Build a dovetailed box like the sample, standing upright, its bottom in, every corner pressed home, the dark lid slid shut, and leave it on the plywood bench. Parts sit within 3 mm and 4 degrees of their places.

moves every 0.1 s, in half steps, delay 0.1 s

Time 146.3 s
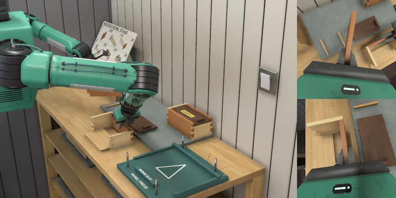C522 R459702673470580552586500550011e487608565 L441674718549587493488499401012e339602771

L472486444500538500500
L472486433500538500500
L474482420500538500500
L475480411500538500500e535504503
L478480400500538500500e552508503
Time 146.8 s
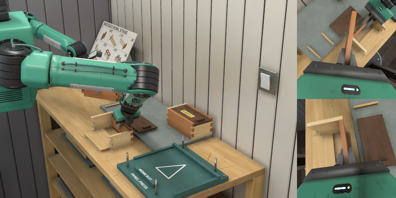C522 R459702673470580552586500550011e487608565 L434671703544587477455499411012e338602771

L481480390500536500500e570516501
L481480386500534500500
L483486385500532500500
L483500385500532500500
L484518389500530500500e607544473
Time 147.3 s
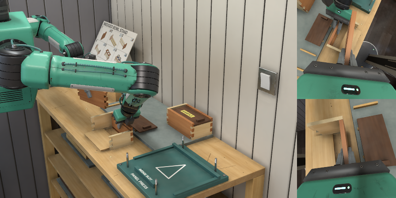C522 R459702672470580552587500550011e487608565 L429666675534587464428499430012e357607770

L485546403499526498500e592552466
L487570420500522500500e572560464
L488588443498516501500e542562468
L492598465500510500500
L494594483
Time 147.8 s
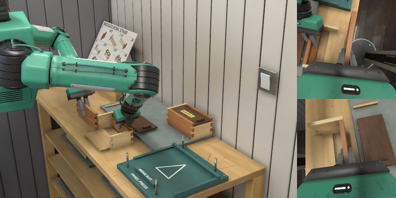C522 R459702672470580552587500550011e487608565 L426681652525587458415499448012e379621761

L495580493
L497558499
L497538499
L497518499e502502499
hold
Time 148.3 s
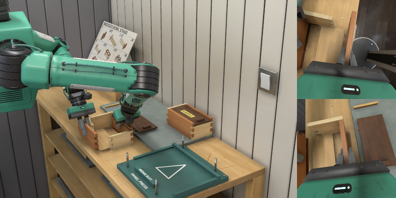C522 R459702672470580552586499550011e487608565 L425700650524587457414499449012e377632757

hold
hold
hold
L506506506
L515512514
L520510516
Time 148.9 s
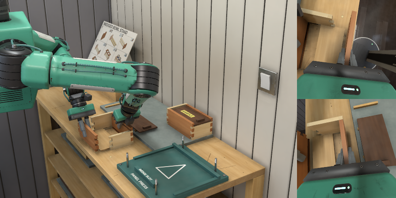C522 R459702672470580552586499550011e487608565 L426701651524587457414499449012e378632757

L522502514499500498500
L524498513
L524498513
L524498513502500499500
L521498512
